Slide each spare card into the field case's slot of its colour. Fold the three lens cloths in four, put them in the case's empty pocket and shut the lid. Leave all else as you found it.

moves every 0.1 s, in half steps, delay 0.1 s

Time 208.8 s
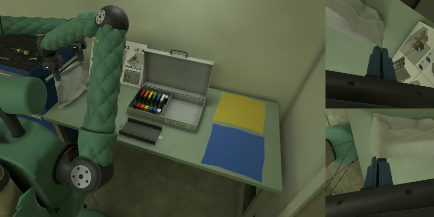C542 R365690511500600500521500598002e462580449 L384689564500600500509500600002e274616505

R538538484 L538538484
R536538483 L537538486e536512524
R536538483 L538538484e539510522
R538536484 L538536484e536512524
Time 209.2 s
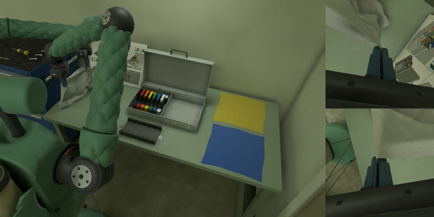C542 R372698508500600500521500598002e467581449 L392698561500600500509500600002e280617508

R538536484 L537538486e535516525
R536538483 L537540486e540516525
R538540484 L537538486
R536538483 L538536484
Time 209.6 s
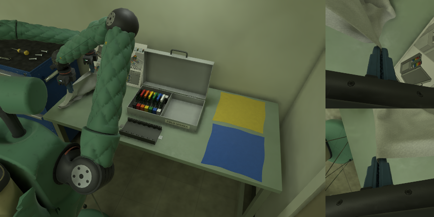C542 R380706505500600500521500598002e471582449 L399706558500600500509500600002e286618512

R538538484 L538536484
R538536482 L538536484
R540534483 L542534483
R542532483 L542530483e548514521
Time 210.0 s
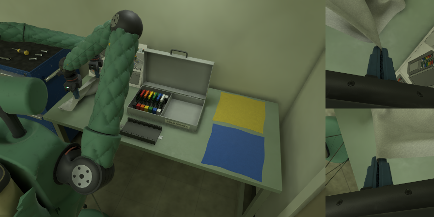C542 R387715502499600500521500598002e474584449 L407714555500600500509500600002e293620515

R543530481 L544528484e550512520
R545528480 L545528482
R545526480 L545528480
R545526480 L545526482
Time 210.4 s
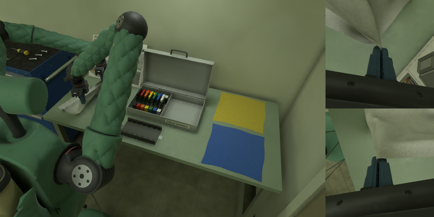C542 R396722499499600500521500598002e479584448 L416721552500600500509500600002e302621518

R545526480 L547526481
R545526480 L547526483e555520520
R545526480 L547526481e555518518
R547526481 L547526483e554518515
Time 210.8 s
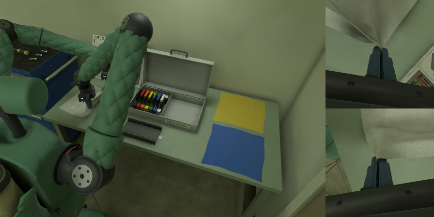C542 R405728496499600500521500598002e483585447 L425727549500600500509500600002e311624521

R545526482 L545526482e554522515
R545526482 L547524483e554524515
R543524481 L545524482e552524514
R540522483 L540522483e548524513
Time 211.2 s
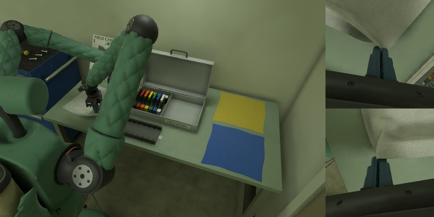C542 R415734492499600500521500598002e488586446 L434733545500600500509500600002e321625523

R536520483 L535520485e545524512
R528516487 L529514489e536522511
R520510490 L522510491e528522510
R513504494 L513504494e519516507
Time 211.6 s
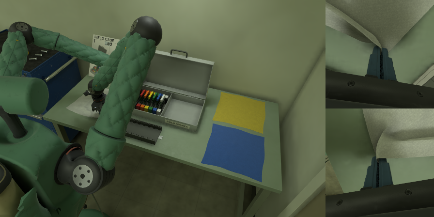C542 R422738490499600500521500598002e491587445 L442738543500600500509500600002e329628524

hold
hold
hold
R499498497500500500526 L501496498500500500525
hold
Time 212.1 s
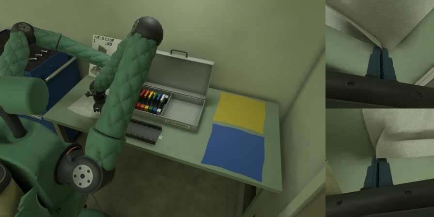C542 R424739489500600500521500598002e492587445 L443739542500600500509500600002e331628524

hold
hold
hold
hold
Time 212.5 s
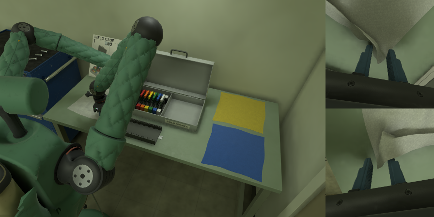C542 R424739489500600500521500598028e492587445 L443739542500600500509500600027e331628524

R502492494 L503494497500502500500
R505486491 L508486496500508500500
R508474488 L510474497500516500500
R510462489 L506462496500524500500
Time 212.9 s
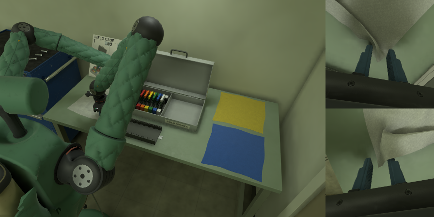C542 R424738489500600500521500598028e493586444 L444738542500600500511500599027e331628524

R509452493 L500454494500530500500
R507450498 L495450492500532500500
R505450504 L492450493500532500500e488496498
R504450506 L491450495500532500500e488494498
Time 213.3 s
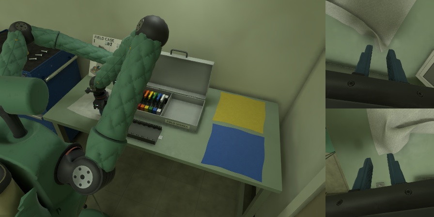C542 R426730487500600500521500598028e497583438 L444730541500600500530500595027e328627524

R505456504e528504487 L494456494500528500500
R504468501e522506493 L494468494500520500500
R503480499e515510501 L495480496500512500500
R501490498e508510507
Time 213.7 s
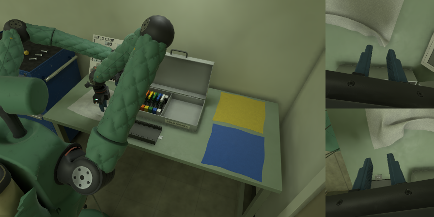C542 R427722489499600500521500598028e502581432 L442722540500600500548500588027e324624523

Re507512511 L501496498
hold
R501498498
hold
R501498498503500499540 L499496497500502500523
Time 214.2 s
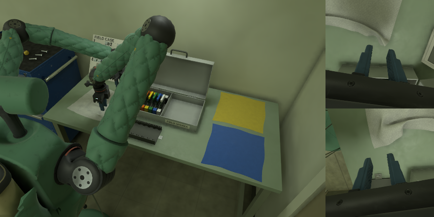C542 R427721489500600500521500598028e502581432 L442721541500600500550500587027e324624522

R501498498503500499540 L494494500500508500500
R500496500500500500540 L486492503500516500500
R501496503500500500524 L477492505500524500500
R501496503500502500500 L472492507500532500500
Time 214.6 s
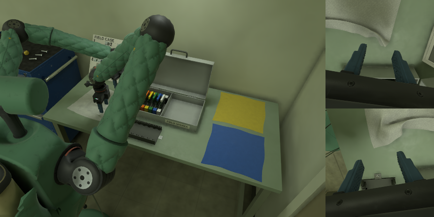C542 R427721489500600500521500598068e501581432 L441720541500600500554500584050e322624523

R501496503 L469490508500536500500
R501496503 L467488509500540500500e475516504
R502496505 L467488509502540501500
R503496503 L467488509502540501500
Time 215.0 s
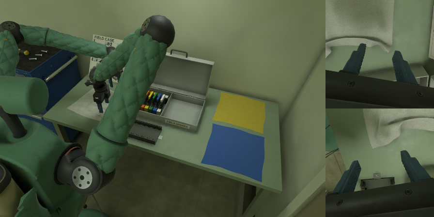C542 R427720490500600500521500598075e502581432 L435719543500600500574500568050e315626523

R503496503500502500500 L467490509500540500500
R505496504 L466490511500540500500
R502496505 L467488509500540500500
R503496503 L467486509500540500500e474516501
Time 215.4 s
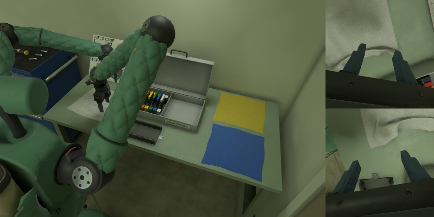C542 R428720491500600500522500597075e502581432 L428717546501600500590499544050e307629523

R503496503 L467488509500540500500e478514501
R505494504 L467488509502540501500
R503496503500502500500 L467488509502542501500
R503496503 L467488509499540502500
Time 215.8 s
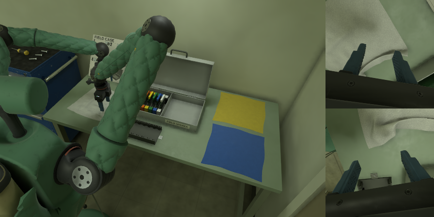C542 R428720493500600500522500597075e503581432 L421715548501600500599499516050e300631522

R503496503 L467488509499540502500
R505494504 L467488509500540500500e477516498
R503496503 L468490507500540500500e475514498
R503496503502502501500 L467490503500540500500e477516498
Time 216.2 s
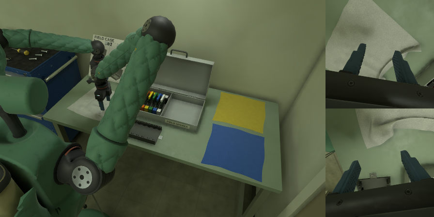C542 R429719494500600500523500597075e503582432 L414713551500600500599500488050e293633521

R503496503 L468490501500542500500e477518498
R503496503 L471494498500540500500
R505494504 L472496496502540501500
R504494506500502500500 L472496494502540501500
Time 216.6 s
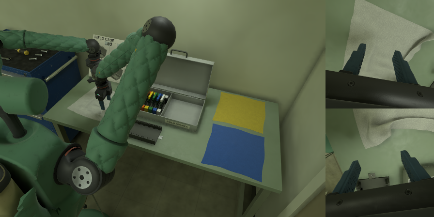C542 R429719495500600500524500597075e503582432 L407712552501600500591499460050e286635519

R503496503 L473496492500540500500
R503496503 L474496491499540502500e484514498
R503496503 L474496491499540502500e484514498
R503496503 L474496491500540500500e482510496
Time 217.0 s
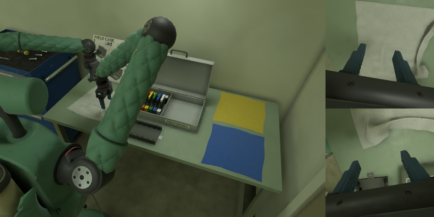C542 R430719496500600500525500597075e504582432 L401712551501600500576499435050e280638518

R503496503 L474498489500540500500e480516497
R503496503500502500500 L474496489500540500500e480518497
R503496503 L472496488500540500500e481516495
R503496503 L472496490500540500500
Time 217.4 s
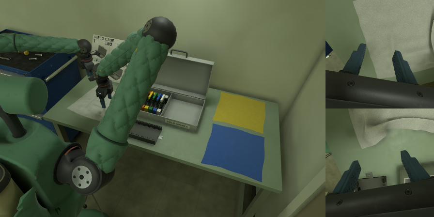C542 R430718498500600500525500597075e504582433 L395712549500600500555500416050e274640516

R505496504 L472496490500540500500
R505496504 L474498489500540500500
R503496503500502500500 L474498489500540500500
R503496503 L474496491502542501500
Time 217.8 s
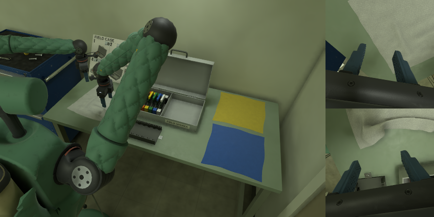C542 R431718499500600500526500597075e504583433 L390712548501600499529499404050e268643513

R503496503 L474496491502540501500e485512495
R503496503 L474496489499540502500e483510494
R503496503 L474496489499540502500e483512494
R503496503502502501500 L474498489500540500500e482512491
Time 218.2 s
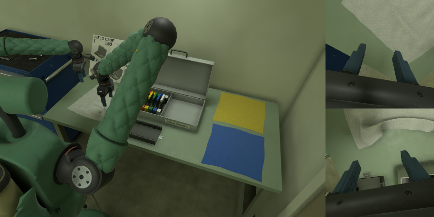C542 R431718500500600500527500596075e504583433 L384712546500600500500500400050e263645511

R503496503 L476498491500536500500
R503496503 L480496491500532500500
R504496501 L484496492500524500500
R504496501 L489496494500518500500
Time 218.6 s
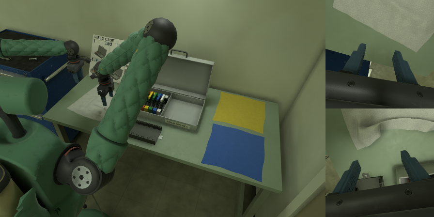C542 R431717501500600501527499596075e505583433 L379712545500600500474500403050e258647508

L495496496
hold
hold
hold
hold
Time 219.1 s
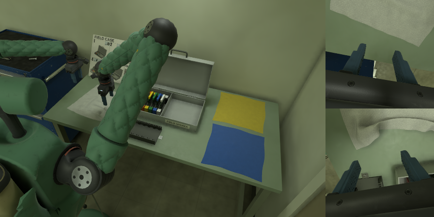C542 R432717502500600501527499596075e505584433 L377712544500600499466500406050e257648508

hold
L503496497
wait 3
R500502506500504500500 L503506497500504500500
R498508516500508500500 L506516496500506500500
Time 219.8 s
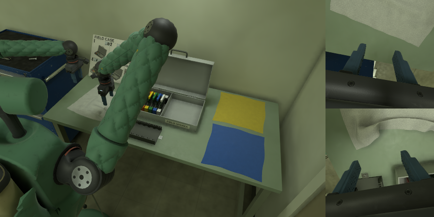C542 R432717502500600501528499596075e505584433 L377712544500600500466500406050e257647508

R496514528498510499500 L511528493500508500500
R494518534498512499500 L513534492502508501500
R494518540500514500500 L515538493502510501500e520510516
R496520541502516501500 L514540490500510500500
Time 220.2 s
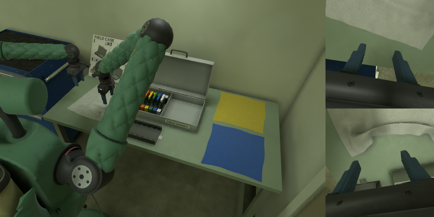C542 R430721508500600499535500594075e502586438 L379719543500600500461500408050e258650509

R495522543500518500500 L514542490500512500500
R494524540501516498500 L514542490500512500500
R493528536500514500500 L513542492500510500500
R496536530500512500500 L511544493502510501500
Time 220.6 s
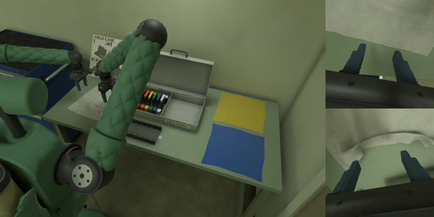C542 R429726518501600500546500589075e496589445 L382728542500600500453500412050e261652512

R500544519 L510544495e520516516
R499546508 L508542495
R501544503502500501500 L504540495
R501538498 L501534496
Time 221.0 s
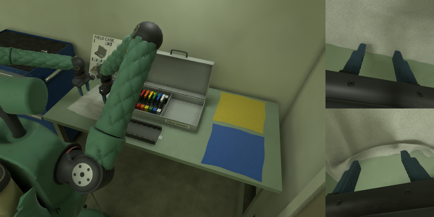C542 R429735522501600499549501587075e493594452 L384737541499600500450500413050e264655514

R501530496 L501524498
R501520498 L501518496
R501508498 L501510496
hold
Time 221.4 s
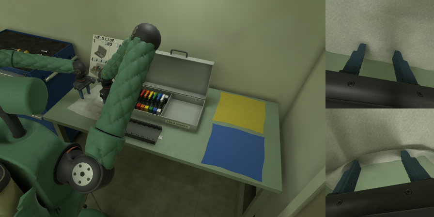C542 R429741522500600499549500587075e491597455 L384743541499600500450500413050e264658515

R501498496 L501496498
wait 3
L501498498
L501500498
L501502498
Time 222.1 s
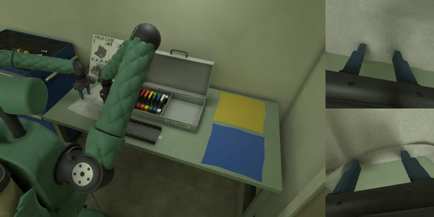C542 R429742522500600500549500587075e491597455 L384743541500600500450500413050e264658515

L501504498
L501504496
L501504496
L501506496
hold
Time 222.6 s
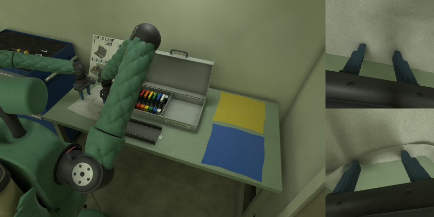C542 R429742521500600500549500587075e491597455 L384744541499600500450500413050e264659515

L501504498
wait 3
R501498498
hold
R501500498
hold
hold
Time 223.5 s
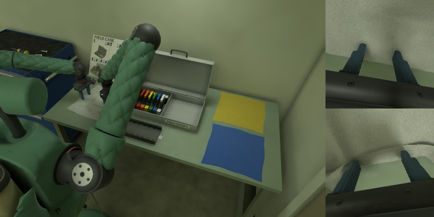C542 R429742522500600500549500587075e491598456 L384744541499600500450500413050e264659515

R501498498 L501502496
hold
R501500496
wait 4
R501498498 L501504496
R503500499
hold
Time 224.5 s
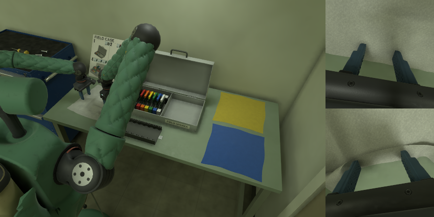C542 R429743521500600500549500587075e491598456 L384744541499600500450500413050e264659515

R503500497
R504500495
R506500494
R508500495
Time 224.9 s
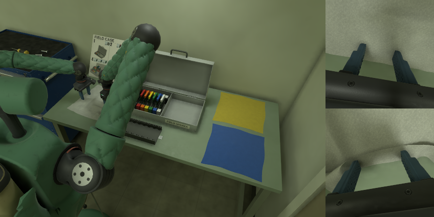C542 R429743521500600500549500587075e491598456 L384744541499600500450500413050e264659515

R511500493
R512500491
R514500490
R514500490
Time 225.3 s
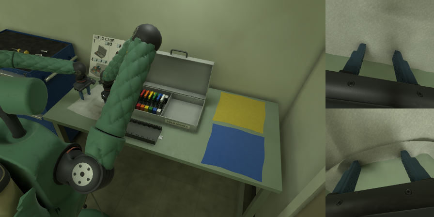C542 R431744520500600500549500587075e492598455 L384744541499600500450500413050e264659515

R517500489
R517500489
R517500487
R517500487
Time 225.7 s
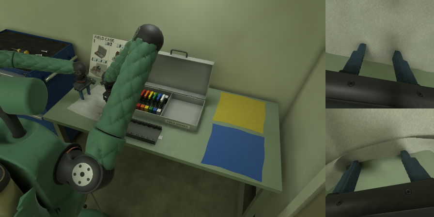C542 R434744519500600500549500587075e494597454 L384744541499600500450500413050e264659515

R519500488
R519500488
R519498488
R519500488
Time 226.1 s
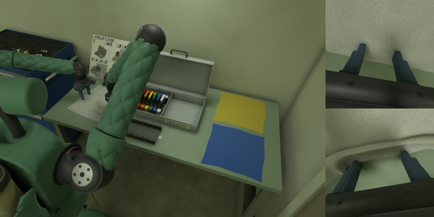C542 R437744517500600500549500587075e496597452 L384744541499600500450500413050e264659515

R517500489
R517498489
R517500489
R516500491
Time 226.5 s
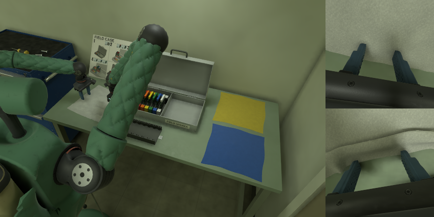C542 R441744515500600500549500587075e498596450 L384744541499600500450500413050e264659515

R512500490
R512500491
R509500493
hold
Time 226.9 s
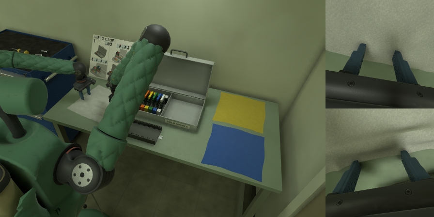C542 R443744513500600500549500587075e500595449 L384744541499600500450500413050e264659515

hold
hold
R499494496
R499490496
R497484497
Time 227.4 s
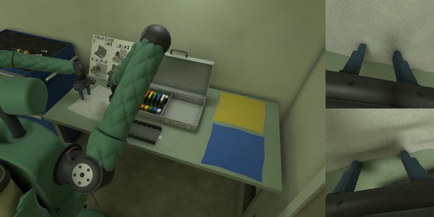C542 R444744513500600500549500587075e500595448 L384744541499600500450500413050e264659515

R497480497500502500500 L501502496
R493478495
R489480494
R483486494 L501504496
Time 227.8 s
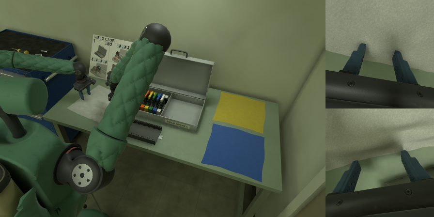C542 R443741513500600500550500587075e500593447 L384744541499600500450500413050e264659515

R481492493
R479496493
R479498493
R481502493
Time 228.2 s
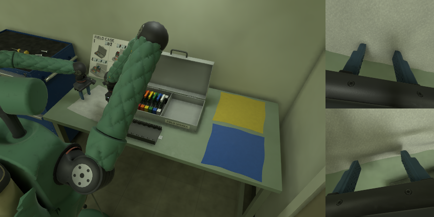C542 R438739512500600499550500587075e498592447 L384744541499600500450500413050e264659515

R483508494
R489512494
R498514495
R501512496
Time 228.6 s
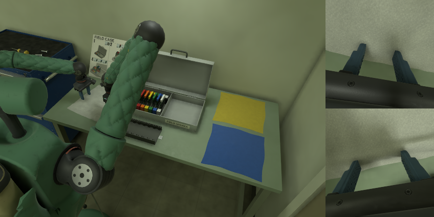C542 R435741511500600499550500587075e495592449 L384744541499600500450500413050e264659515

R501508498
R501502498
hold
hold
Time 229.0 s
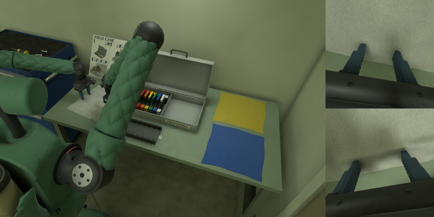C542 R435743511500600499550500587075e494593450 L384744541499600500450500413050e264659515

hold
R501498498500500500490
R501498498500500500490
R501498498502500501490
R501498498502500501490
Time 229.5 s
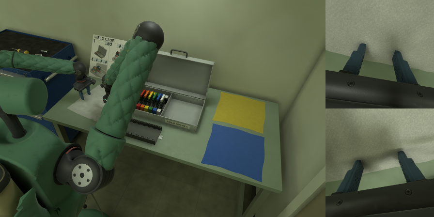C542 R435743511500600499550500587059e494593450 L384744541499600500450500413050e264659515

R501498496500500500490
hold
R501496498
hold
hold
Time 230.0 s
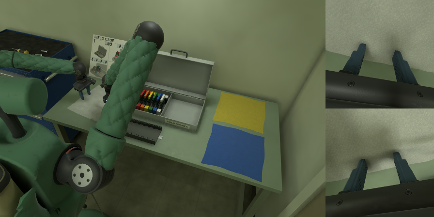C542 R436743511500600500550500587049e494593450 L384744541499600500450500413050e264659515

hold
R501500498 L501502498
R501502498
R501502496
R501502496
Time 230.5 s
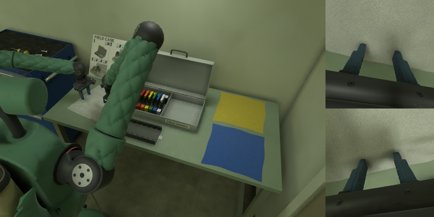C542 R435744511500600500550500587049e494593450 L384744541499600500450500413050e264659515

R501502498 L501504496
R501504498
R501504498 L501502496
hold
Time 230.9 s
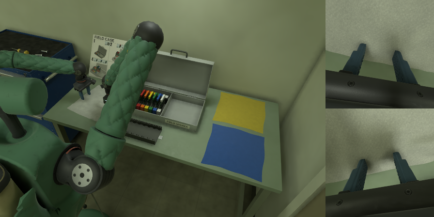C542 R435744511500600500550500587049e493593451 L384744541499600500450500413050e264659515

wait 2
R501502498500500500490 L501502498500500500490
R501502498500500500490 L501502498500500500490
R501502498500500500490 L501504496500500500490
R501502498500500500490 L501504496500500500490
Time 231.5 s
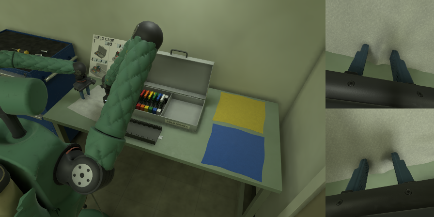C542 R435744511501600500550500587039e493593451 L384744542499600500450500413041e264659515

R501502496502500501490 L501502496500500500490
R501502496502500501490 L501502496500500500490
R501502498500500500490 L501502496500500500490
R501502498500500500490 L501502496498500499490
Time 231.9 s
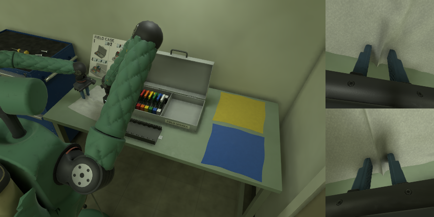C542 R435744511501600500550500586021e493593451 L384744541499600501450500413031e264659515

R501502498500500500490 L501504498498500499490
R501504496500500500490 L501504498500500500490
R501502496500500500495 L501502496500500500491
R501502496500500500495 L499502496500500500494
